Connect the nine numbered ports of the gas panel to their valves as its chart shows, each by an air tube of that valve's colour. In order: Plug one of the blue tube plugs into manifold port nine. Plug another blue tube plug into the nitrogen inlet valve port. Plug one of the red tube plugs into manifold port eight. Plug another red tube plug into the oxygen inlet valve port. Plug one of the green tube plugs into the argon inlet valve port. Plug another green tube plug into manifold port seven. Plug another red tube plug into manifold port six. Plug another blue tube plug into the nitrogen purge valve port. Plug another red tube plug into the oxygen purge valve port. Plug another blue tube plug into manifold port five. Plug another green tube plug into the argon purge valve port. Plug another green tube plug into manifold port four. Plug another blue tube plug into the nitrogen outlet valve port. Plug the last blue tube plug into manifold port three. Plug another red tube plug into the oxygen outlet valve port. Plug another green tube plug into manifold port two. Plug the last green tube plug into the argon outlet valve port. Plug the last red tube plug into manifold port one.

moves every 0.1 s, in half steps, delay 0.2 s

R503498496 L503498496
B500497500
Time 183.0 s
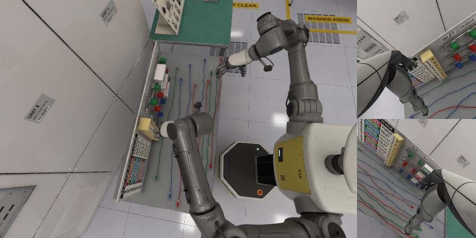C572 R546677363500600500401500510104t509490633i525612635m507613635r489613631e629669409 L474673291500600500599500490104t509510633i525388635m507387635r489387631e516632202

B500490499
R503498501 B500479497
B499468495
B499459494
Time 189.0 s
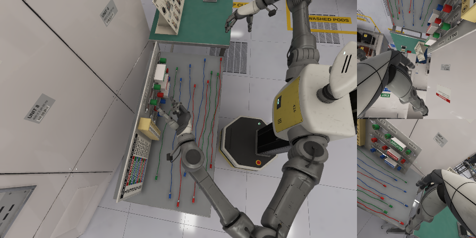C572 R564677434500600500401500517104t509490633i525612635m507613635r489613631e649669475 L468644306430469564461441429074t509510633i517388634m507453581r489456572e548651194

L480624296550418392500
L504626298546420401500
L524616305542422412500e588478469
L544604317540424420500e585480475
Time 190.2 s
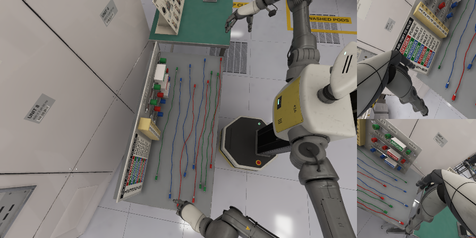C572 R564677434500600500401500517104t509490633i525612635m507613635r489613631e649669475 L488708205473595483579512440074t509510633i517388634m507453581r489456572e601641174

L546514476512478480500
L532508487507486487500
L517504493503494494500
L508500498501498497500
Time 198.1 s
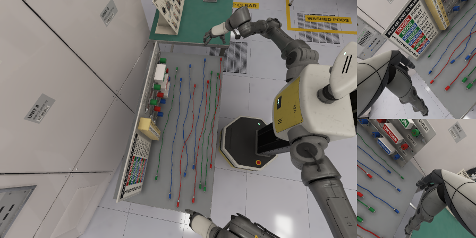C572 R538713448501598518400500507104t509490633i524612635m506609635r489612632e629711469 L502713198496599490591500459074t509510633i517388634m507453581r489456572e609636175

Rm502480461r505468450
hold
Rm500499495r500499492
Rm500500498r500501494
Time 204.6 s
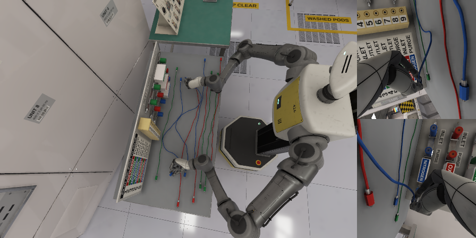C572 R491759410457550575413500450000t516538635i519561636m507548568r489546560e594731447 L465763246443550435575500434000t517460634i522438636m507452568r489454560e547692195

R480488408498464501500e466492485 L510492575500538500500
R479494406498464501500e462490482 L509494577502538499500
R477496405498464501500 L507496578502540499500
R475498406497466499500 L504498580500540500500e482498517
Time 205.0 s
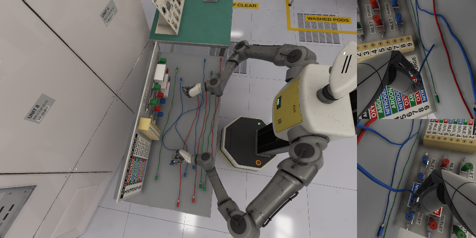C572 R486756389439550561429500429000t517538635i520561636m507548568r489546560e588730445 L466761262427550452555500416000t517460635i522438636m507452568r489454560e546691195

R474502405499466498500 L503502583500538500500
R472502405500466500500 L500502587502538499500t506476491
R472504405498468501500 L501504587502538499500t507476491
R471504406498468501500 L498504586500540500500t507476491e478518531
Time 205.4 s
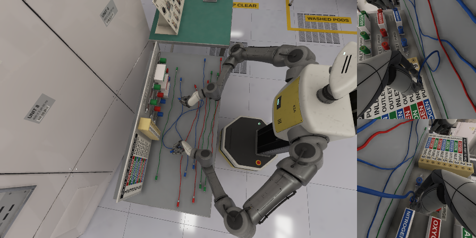C572 R480756366424550542451500413000t517538635i520561636m507548568r489546560e579729439 L467761282416550477526500404000t517460635i522438636m507452568r489454560e543691198

R468506410498468501500 L493504586500540500500t507476491e478526535
R457506423499470498500 L481506581502536499500t508476490i500525488e482538538
R443510452499476498500 L461510565502530499500t508476490
R435512479497482499500 L447514544500522500500t508476490i501525489
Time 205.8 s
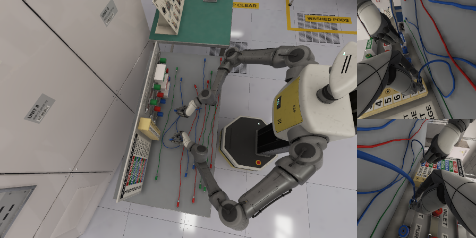C572 R472757345416549524472500404000t517538635i520561636m507548568r489546560e570728431 L465762302413550501498500400000t517460635i522438636m507452568r489454560e539695204

R444512499498488501500t506524491 L450512521500512500500t508476490i503523490
R463508507t506524491 L463508507502506499500t508476490
R483502507500498500500t506522492i502477490 Lt508476491i500525489
Rt506516495i500483493m500501499 L498498501t509477491i496527486
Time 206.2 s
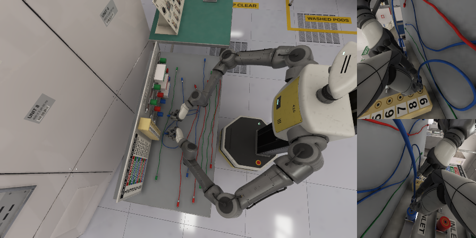C572 R460760341414550514483500401000t517539635i520561636m507548568r489546560e563724424 L455765310414550513485500401000t517460634i525438636m507452568r489454560e538707211

Rt506512497i502488496 Lt509482494i496521491
Rt506512496 Lt506488497i500512496
Rt506513496 Lt506488496i501511496
Rt506513496 Lt506487496i500512496
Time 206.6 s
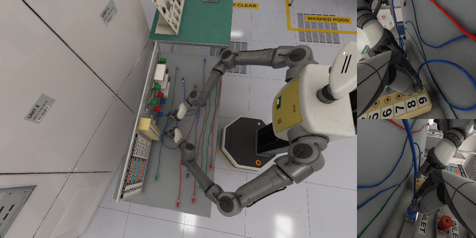C572 R459760341414550514484500401002t516538635i517561636m507549567r489546560e562723424 L454766310415550514484501401000t517461635i519438636m507452568r489454560e539711212

Rt506512497 Lt506487496i502512496
Rt506512497 Lt506488496
Rt506512496 L501496502t506488496
R500502504t506513496 L498494501498500501500t506488496
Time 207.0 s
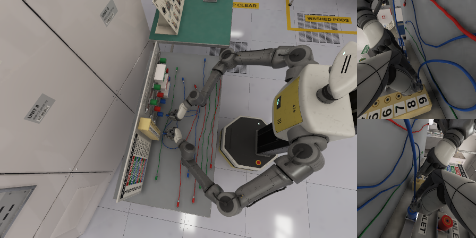C572 R459760341415550514484500401002t516538635i517562636m507549567r489546560e562723424 L453766310415550514484501401000t517461635i517437636m507452568r489454560e539711212

R497504506t506512496 L495494503t506488497
R491502505t506512497 L490494503t506488497
R489498504t506512497 L490498503t506488497
R490496503t506512497 L490498503t506488496
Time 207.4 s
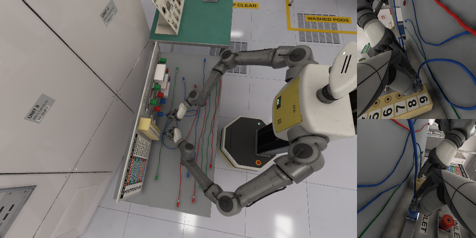C572 R458761341415550514484500401002t516538635i517562636m507549567r489546560e562724424 L453765310414550514484500401000t517461635i517437636m507452568r489454560e538711213

R492498502t506513496 L492498502t506488496
R495498503t506513496 L494496501t506488496
R494498506t506512496 L494498501t506488497
R492500507t506512496 L491498500t506487496i502514495
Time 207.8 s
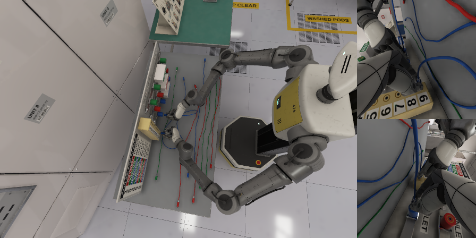C572 R455761342414550514484500401002t516538635i517562636m507549567r489546560e561723423 L450765310415550514484500401000t517461635i517437636m507452568r489454560e538712214

R491500505t506513496i502486495 L491500500t506485495i502516494
Rt506516495i502484494 Lt506482494i503518493
R496500505t506518494i503482493 Lt506480493i503520492
Rt506520493i503480492 Lt506478492i504522491
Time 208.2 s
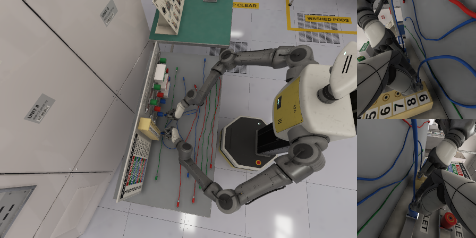C572 R455761342414550513484500401001t516538634i517561636m507549567r489546560e560723422 L449765310415550514484500401000t517461635i517437636m507452568r489454560e538713215

Rt507522492i504478491 Lt507476491i505524490
Rt507525491i505476490 Lt507476491
Rt507524491 Lt506476491
Rt507524491 Lt506476491
Rt507524491 Lt506476491
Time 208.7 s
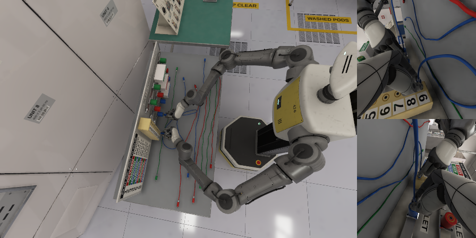C572 R454761342414550513484500401001t516538634i517561636m507549567r489546560e560723422 L449765311415550514484500401000t517460635i517438636m507452568r489454560e538714215

Rt508533485i507468483m500499501 Lt508468485i507532484
R497500506t508535484i508466482 L493498499t507466484i507534483
Lt507465483i507535482
R493500508t508536483i507466482 L491498500
R491500508 L488498500
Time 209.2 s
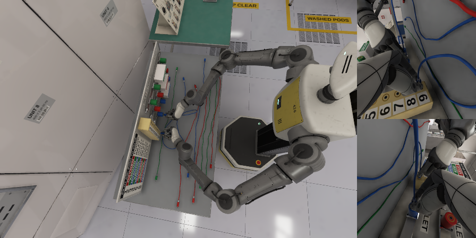C572 R454761342414550513484500401000t516538635i517561636m507549568r489546560e560723422 L449765311415550514484500401000t517460634i517438636m507452568r489454560e538714215

R489500509 L488498500
R485500511 L486498499
R484500512 L484500500
R487502510 L484500500
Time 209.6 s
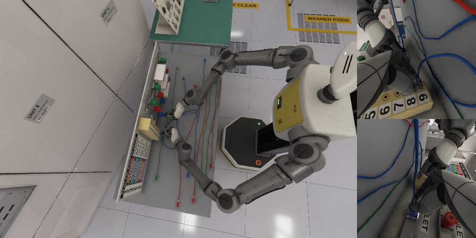C572 R454761342414550513485500401000t517538635i518561636m507548568r489546560e560722422 L449765310415550514484500401000t517459634i518437636m507452568r489454560e538714216

hold
hold
Lt504466483
Lt504466483
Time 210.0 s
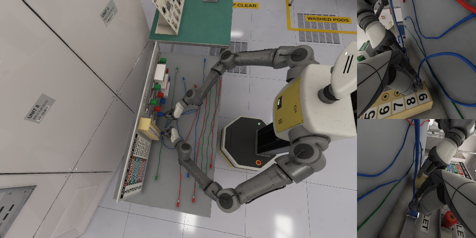C572 R453761343414550513485499401000t517539635i518561636m507548568r489546560e560722421 L448765310415550514484500401000t517459634i518437636m507452568r489454560e539715216

Lt504466483
R490500510 Lt504466483
L490504499t504466483
L488506500t504466483
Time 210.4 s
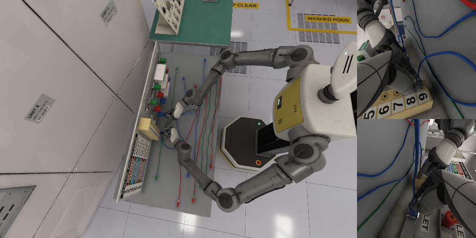C572 R453761343414550513485499401000t517539634i518561636m507548568r489546560e560722421 L448765311415550514484500401000t517459634i518437636m507452568r489454560e538715217

Lt504466483
L490500499t504466483
L490494499t504466483
L488490500t504466483
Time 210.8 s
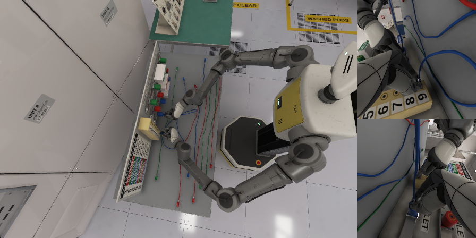C572 R453761343414550513485499401000t517539634i518561636m507548568r489546560e559722421 L448766310415550514484500401000t517459634i518437636m507452568r489454560e539716217

Lt504466483
L490498499t504466483
L490504499t504466483
L490508499t504466483
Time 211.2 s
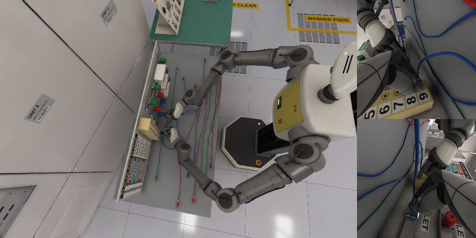C572 R453761343414550513485499401000t517539634i518561636m507548568r489546560e559722422 L448765311415550514484500401000t517459634i518437636m507452568r489454560e538715217

Lt504466483
L490502499t504466483
L490496499t504466483
L490492499t504466483
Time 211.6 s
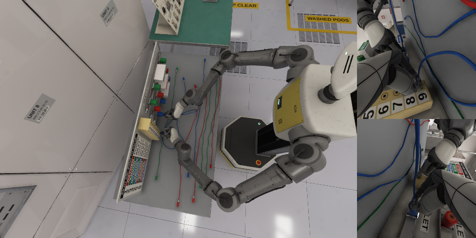C572 R453761343414550513485499401000t517539634i518561636m507548568r489546560e559722421 L447766310415550514484500401000t517459634i518437636m507452568r489454560e539716217

Lt504466483
Lt504466483
L491498500t504466483
L491500500t504466483
Lt504466483
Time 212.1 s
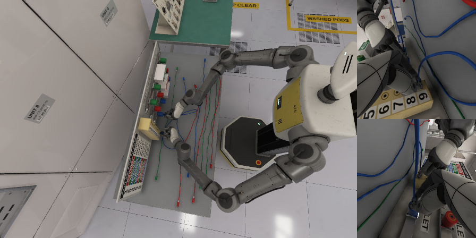C572 R453761343414550513485499401000t517539634i518561636m507548568r489546560e559722422 L447765310415550514483500401000t517459634i518437636m507452568r489454560e538715217

Lt504466483
Lt504466483
Lt504466483
Lt504466483
R487502510 L488500500t504466483
R485502511 Lt504466483
Lt504466483
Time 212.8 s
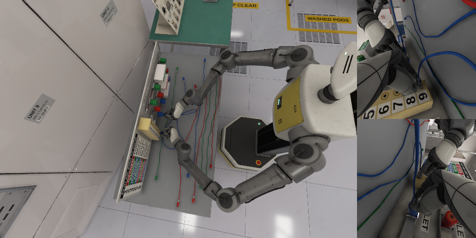C572 R453761343414550513485499401000t517539634i518561636m507548568r489546560e559722421 L447765310415550514484500401000t517459634i518437636m507452568r489454560e538715217

R488502511 L490498499t504466483
R493502508t505535483i507465481 L497498499t504466483
R499500507t505535483 L502500499t504466484
R503500505t505535483 L504500500t504466483
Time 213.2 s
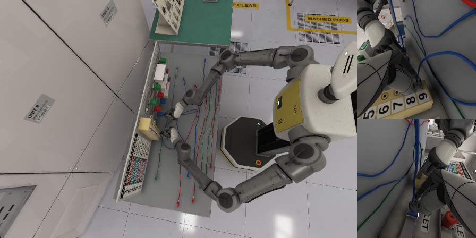C572 R453761343414550513485499401000t517539634i518561636m507548568r489546560e559722421 L448765310415550514484500401000t517459634i518437636m507452568r489454560e538715217

R505500504t504535483 L507498501t504466483
Rt504535483 Lt504466483
Rt504536483 Lt504466483
Rt504536483 Lt504466483
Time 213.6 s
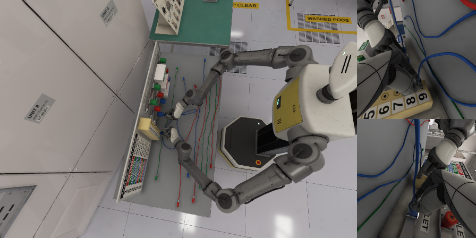C572 R453761343414550513484500401000t517539634i517561636m507548568r489546560e560722422 L448765310414550514484500401000t517459634i518437636m507452568r489454560e538714216

Rt504536483 Lt504466483
R503498501500500500500t504536483 Lt504466483
Rt504536483 Lt504466483
Rt504536483 Lt504466483
Rt504536483 Lt504466483
Rt504536483 Lt504466483
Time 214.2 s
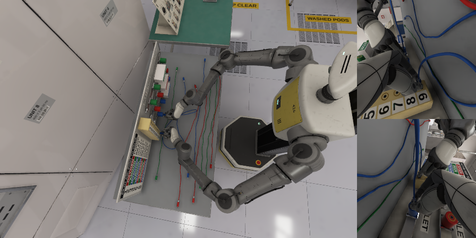C572 R453761342414550513485500401000t517538635i517561636m507548568r489546560e560722422 L448765311414550514484500401000t517460634i517437636m507452568r489454560e538714216

Rt504536483 Lt504466483
Rt504536483 Lt504466483
Rt504536483 Lt504466483
Rt504536483 Lt504466483
Rt504536483 Lt504466483
Rt504536483 Lt504466483
Rt504536483 Lt504466483
Rt504536483 Lt504466483
Rt504536483 Lt504466483e509514500
Rt504536483 Lt504466483e511518499
Rt504536483 Lt504466483e515524498
Rt504536483 Lt504466483e520532498
Rt504536483 L506498499t504466483e524540498
Rt504536483 Lt504466483e530550500
Rt504536483 Lt504466483e538562502
Rt504536483 Lt504466483e546576504
Rt504536483 Lt504466483e553592509
Rt502521493i504480492 Lt502480493i503521492e560602512
R503498505t500502499i500498499 Lt500498500i500502500e560602512
R503500505500502500500t500499500i499500500 Lt500501500i501500500e560602512
Ri498500500 Li501500500e560604512
Rt500499500i499499499 Lt500500499i500500499e560604512
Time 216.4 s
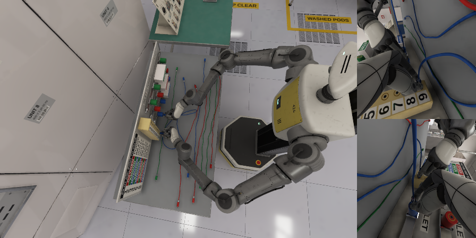C572 R453761343414550513485500401000t516538635i521561636m507548568r489546560e560722422 L448766311414550514484500401000t517460635i517437636m507452568r489454560e538714216

Rt500499500i499499499 Lt500500499i500500499e561604514
Rt499495500i498502499 Lt499504499i499497499e561604514
Rt499494500i498506499m500500502r500498505 L503498501t499506500i499496499m500501505r500502505e561604514
Ri498507499m500499508 Lt499504500e561604514
